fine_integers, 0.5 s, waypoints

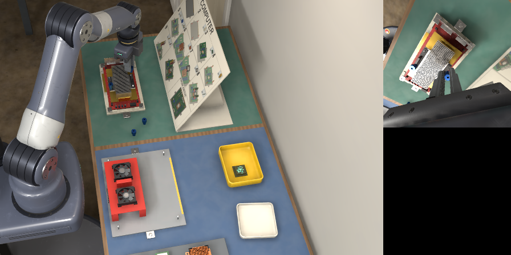R 376 420 899, 0 -1 -100, 60 80 -1, 13. Base. Camera 236 -845 2269, 17 57 -80, 98 -21 6
37583,42007,89924,9863,29815,-135,1328,0,0,0

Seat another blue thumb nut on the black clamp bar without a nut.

37579,42416,88781,9540,29933,-71,1079,-3,-3,1
